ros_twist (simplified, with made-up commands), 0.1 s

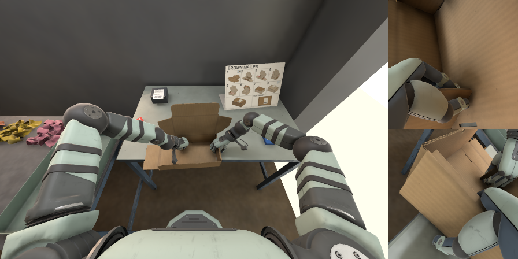R 479 -137 806, -10 -2 -99, -7 100 -1, 25, tips 12 20 104, 17 57 105, 4 58 105, -10 59 102. L 507 75 795, 17 22 -96, -55 83 10, 0, tips 14 -30 104, 16 -40 103, 5 -39 104, -11 -38 101. Base. Head 0 52. Camera 125 0 1464, 62 0 -79, 0 -100 0

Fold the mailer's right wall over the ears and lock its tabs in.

right_twist: {linear: {x: 0.001, y: 0.002, z: -0.014}, angular: {x: 0.00, y: 0.00, z: 0.00}}
right_gripper: {position: 0.025}
right_thumb: {thumb_x: 0.000, thumb_y: 0.000, thumb_z: 0.000}
right_index: {index_x: 0.000, index_y: 0.000, index_z: 0.000}
right_middle: {middle_x: 0.005, middle_y: 0.011, middle_z: 0.002}
right_ring: {ring_x: 0.000, ring_y: 0.000, ring_z: 0.000}
left_twist: {linear: {x: 0.000, y: 0.000, z: 0.000}, angular: {x: 0.00, y: 0.00, z: 0.00}}
left_gripper: {position: 0.000}
left_thumb: {thumb_x: 0.000, thumb_y: 0.000, thumb_z: 0.000}
left_index: {index_x: 0.000, index_y: 0.000, index_z: 0.000}
left_middle: {middle_x: 0.000, middle_y: 0.000, middle_z: 0.000}
left_ring: {ring_x: 0.000, ring_y: 0.000, ring_z: 0.000}
cmd_vel: {linear: {x: 0.000, y: 0.000}, angular: {z: 0.00}}
head: {pan: 0.00, tilt: 0.00}
